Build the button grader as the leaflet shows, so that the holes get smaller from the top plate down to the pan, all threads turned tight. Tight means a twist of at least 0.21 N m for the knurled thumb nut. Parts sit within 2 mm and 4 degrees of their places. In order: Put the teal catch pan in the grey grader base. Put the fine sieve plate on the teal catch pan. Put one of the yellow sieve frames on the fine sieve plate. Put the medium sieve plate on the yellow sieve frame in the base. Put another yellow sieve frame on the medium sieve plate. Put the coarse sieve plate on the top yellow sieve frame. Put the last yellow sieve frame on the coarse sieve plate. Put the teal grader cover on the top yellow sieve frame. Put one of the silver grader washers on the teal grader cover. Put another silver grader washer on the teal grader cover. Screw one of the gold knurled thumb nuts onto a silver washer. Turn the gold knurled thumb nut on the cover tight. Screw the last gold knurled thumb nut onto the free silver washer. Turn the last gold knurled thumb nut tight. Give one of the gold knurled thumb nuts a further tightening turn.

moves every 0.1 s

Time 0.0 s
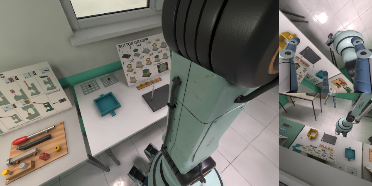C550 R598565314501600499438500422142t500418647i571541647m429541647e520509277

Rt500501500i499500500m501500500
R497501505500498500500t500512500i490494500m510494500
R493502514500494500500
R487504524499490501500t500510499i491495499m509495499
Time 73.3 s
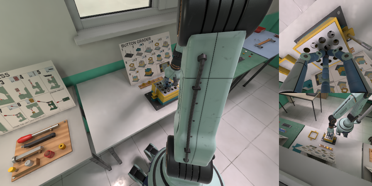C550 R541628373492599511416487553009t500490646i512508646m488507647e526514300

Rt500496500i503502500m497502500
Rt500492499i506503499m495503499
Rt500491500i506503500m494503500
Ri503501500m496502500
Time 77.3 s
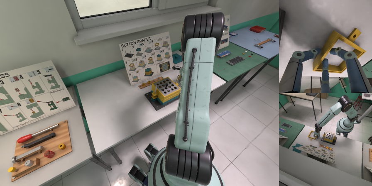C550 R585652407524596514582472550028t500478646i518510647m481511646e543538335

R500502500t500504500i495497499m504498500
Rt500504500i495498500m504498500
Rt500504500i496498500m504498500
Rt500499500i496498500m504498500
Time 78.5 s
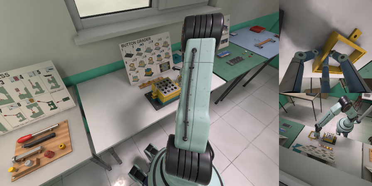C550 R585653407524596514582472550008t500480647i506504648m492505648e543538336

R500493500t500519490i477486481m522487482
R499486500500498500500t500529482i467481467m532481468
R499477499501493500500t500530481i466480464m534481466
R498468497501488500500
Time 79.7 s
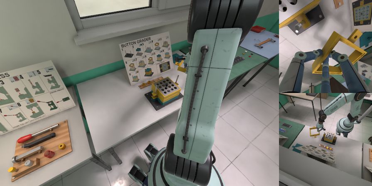C550 R575617395513596526542471586003t500483645i504504646m495504645e535518309

R482477477499482500500
R481479476500482500500
R480482476500483500500
R479485475500483500500
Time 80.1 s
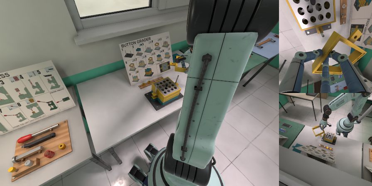C550 R567608384506596528517472594003t500483645i504504646m495504645e529512296

R479488475500482501500
R479490474499482501500
R480494474499482500500
R480498475500482500500
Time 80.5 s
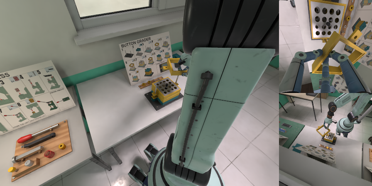C550 R557604373498596528490472596003t500483645i504504646m495504645e524510284

R481502477500482500500
R482505478500482500500
R485509482500483501500
R488512486499484501500
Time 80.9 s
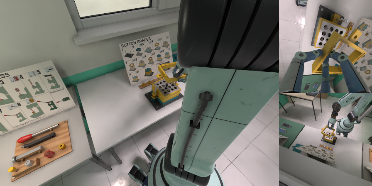C550 R550606363491596527465472589003t500483645i504504646m495504645e521509276

R493514491499486500500
R497514495500489500500
R499508498500494500500
hold
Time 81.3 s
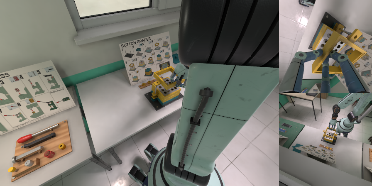C550 R547612360487596524450473582003t500483645i504504646m495504645e522509278

hold
R500501500501500501500
R500503501502499501500
R500504501
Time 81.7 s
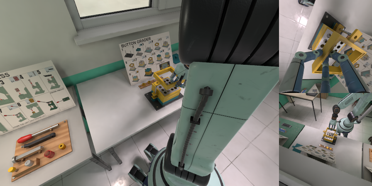C550 R547612361486596525450472582003t500483645i504504646m495504645e522509278

R499503500
R499503500500499500500
R500504500
R501506500
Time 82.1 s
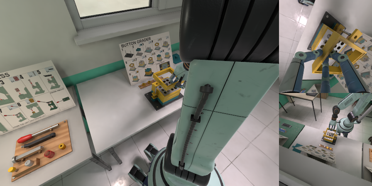C550 R547614361486596525449472581003t500483645i504504646m495504645e523509279

R500508500
R500508500
R500508499
R500508500
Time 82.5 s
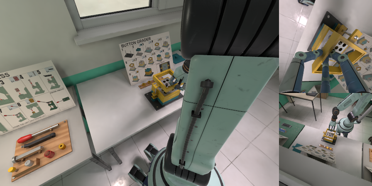C550 R547618361486596525449472581003t500483645i504504646m494504645e523509282

R500507500
R500504500
hold
hold
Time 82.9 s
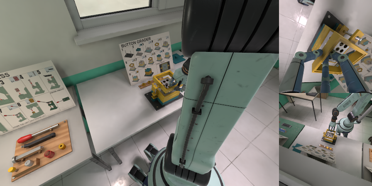C550 R547620361485596525449471581003t500483645i504503646m494504645e524510283

R500495500
R500492500
R500494499
hold
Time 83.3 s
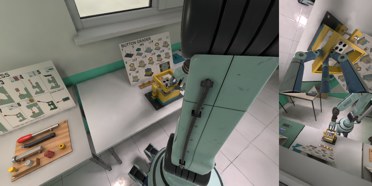C550 R547618361486596525449471581003t500483645i504504646m494504645e523509281

hold
hold
R500501500
R500504501501500501500
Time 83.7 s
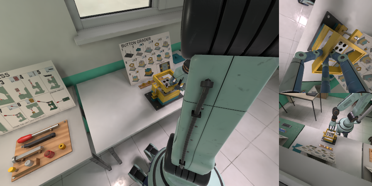C550 R547618361486596525449471581003t500484645i504504646m494504645e523509282

R500505501
R500504500
R499502499
hold
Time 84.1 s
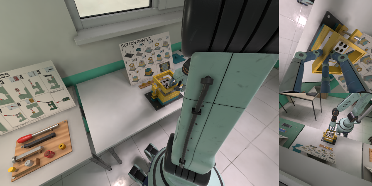C550 R547620361485596525449471581003t500483645i504504646m494504645e524510283

R500500500
hold
R500501500
R500506500
R500512500
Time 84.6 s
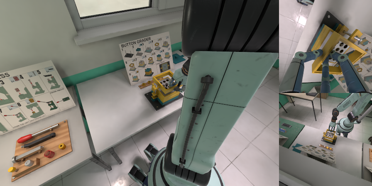C550 R547621361485596525449471581003t500483645i504504646m494504645e524510284

R500513500
R500512500500500499500
R500509500
R500506500i467480466m532481468
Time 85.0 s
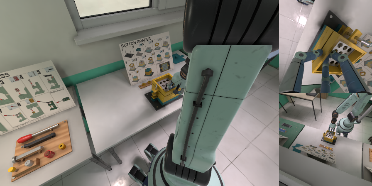C550 R547627361486596525449471581003t500483645i504504646m494504645e525510287

R500503500t500520489i477485478m523486479
Rt500505497i498498494m503498494
Rt500494501i514507500m487507500
Rt500492502i516508501m485508502
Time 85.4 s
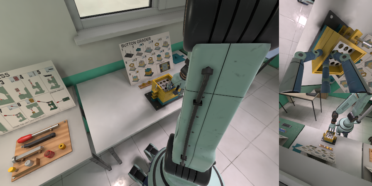C550 R547628361486596525449471581009t500482645i507506644m492506644e526510288

Rt500492502i517507502m486507503
Ri509504502m492504502
Rt500499500i503501500m497501500
Rt500501500
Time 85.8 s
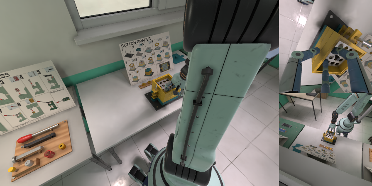C550 R547627361486596525449471581033t500475647i521512646m479512646e526510288

Ri499500500
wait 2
R500491500t500495500i504502500m496502500
R500480500
R500472499
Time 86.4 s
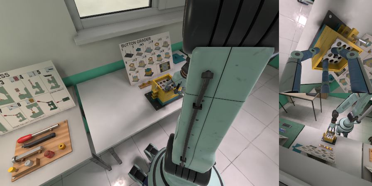C550 R547623361486596525449471581039t500472647i523514646m476513646e525510285

R500470500t500499500
R500481500
hold
hold
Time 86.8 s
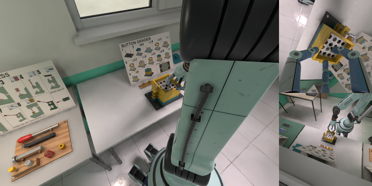C550 R547615361486596525449471581042t500471647i525514646m475514646e523509280

R500500500
hold
R500500500 B500498499
B500494496
B500490493
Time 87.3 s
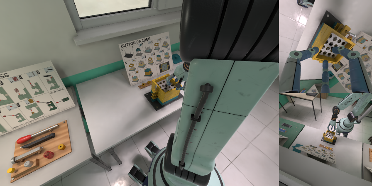C550 R547615361486596525449471581042t500471647i525514646m475514646e523509280

B500486490
B499482488
B499479486
B499476483
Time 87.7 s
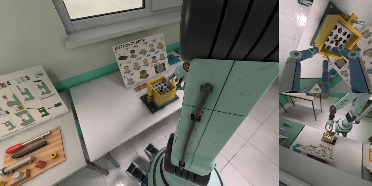C550 R547615361486596525449471581042t500471647i525514646m475514646e523509280

B500473481
B500470479
B499467478
B498466477
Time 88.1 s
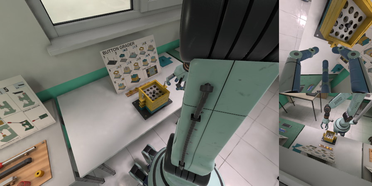C550 R547615361486596525449471581042t500471647i525514646m475514646e523509280

B499464475
B499463474
B499463474
B499463474
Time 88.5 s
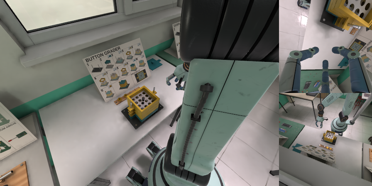C550 R547615361486596525449471581042t500471647i525514646m475514646e523509279

B499463474
B498463475
B498465476
B499467477
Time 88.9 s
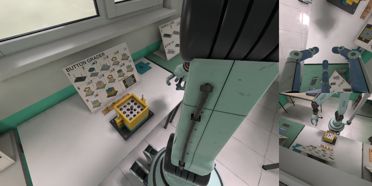C550 R547615361486596525449471581042t500471647i525514646m475514646e522509279

B499468478
B499470479
B500473481
B500476484
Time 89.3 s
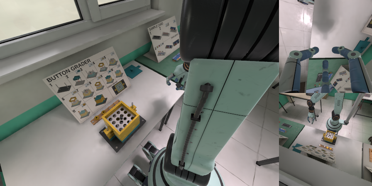C550 R547615361486596525449471581042t500471647i525514646m475514646e522509280

B499480486
B499484488
B500487491
B500490494
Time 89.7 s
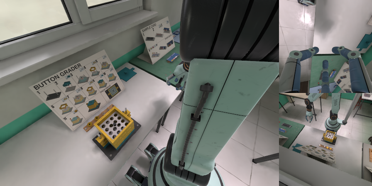C550 R547615361486596525449471581042t500471647i525514646m475514646e522509280

B500495496
hold
hold
hold
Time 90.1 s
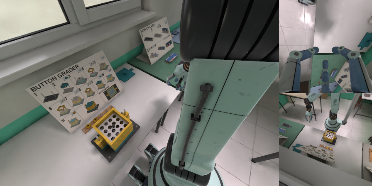C550 R547615361486596525449471581042t500471647i525514646m475514646e523509280

hold
R493501507499498499500
R484502514498496499500
R475503522498496499500
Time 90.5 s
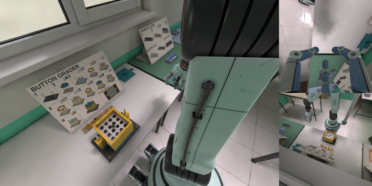C550 R544615364486596523446473580042t500471647i525514646m475514646e523510282

R468504528498496499500
R463505532498495499500
R461506534498495499500
R460506535498496499500
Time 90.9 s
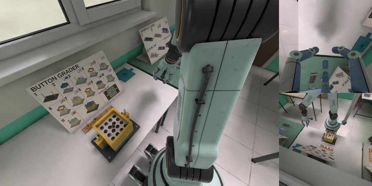C550 R528618377487597519440477577042t500471647i525514646m475514646e523512292

R460506535498496499500
R460506535499495499500
R460506534499495499500
R460507534499496499500
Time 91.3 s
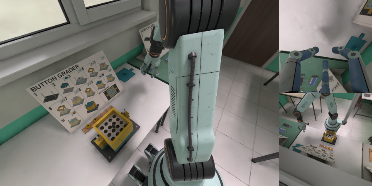C550 R510620392489598514435482573042t500471647i525514646m475514646e520518306

R460507535499496499500
R461507535498496499500
R461508534498496499500
R461509534499496499500
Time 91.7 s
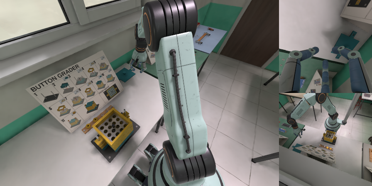C550 R492623406491599510430486570042t500471647i525514646m475514646e513529321

R461510534499496499500
R461511534499495499500
R462513533499495499500
R464517531499495499500
